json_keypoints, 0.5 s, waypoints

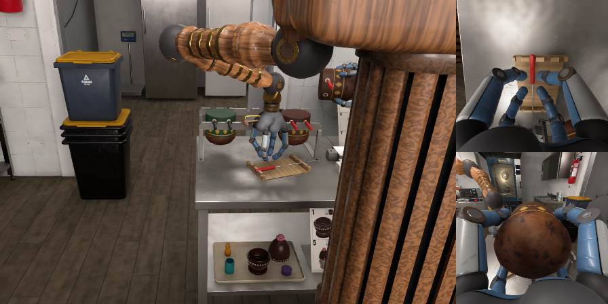R 745 -104 337, 21 98 -1, 69 -15 -71, 125, tips 0 -70 179, 71 1 179, 0 75 179, -72 1 179. L 619 190 86, -1 0 -100, 43 90 -1, 34, tips 0 27 179, 27 0 179, 0 -27 178, -27 0 179. Base. Camera -732 461 697, 91 -8 -41, -7 -100 3
{"right": {"points": [720.1, -221.1, 337.8, 695.1, -92.8, 388.2, 795.3, -114.9, 285.9], "thumb": [0.0, -69.8, 178.7], "index": [71.1, 1.5, 179.1], "middle": [-0.4, 74.7, 179.0], "ring": [-72.3, 1.5, 178.8]}, "left": {"points": [620.4, 190.0, 206.0, 631.2, 214.3, 85.9, 607.7, 165.2, 86.2], "thumb": [0.0, 27.0, 178.5], "index": [27.4, -0.4, 179.1], "middle": [0.3, -27.0, 178.5], "ring": [-27.3, 0.5, 179.1]}, "base": [0.0, 0.0, 0.000]}

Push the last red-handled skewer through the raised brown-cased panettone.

{"right": {"points": [719.4, -221.3, 339.2, 699.6, -94.2, 384.6, 789.4, -113.7, 293.2], "thumb": [-1.0, -65.5, 178.5], "index": [62.0, 2.3, 178.7], "middle": [0.6, 61.4, 178.6], "ring": [-59.4, 1.1, 177.8]}, "left": {"points": [622.2, 190.2, 190.6, 634.3, 214.1, 70.6, 610.8, 165.1, 70.7], "thumb": [0.0, 26.5, 178.5], "index": [27.3, -0.3, 179.2], "middle": [0.3, -27.1, 178.5], "ring": [-27.3, 0.4, 179.2]}, "base": [0.0, -0.2, 0.000]}
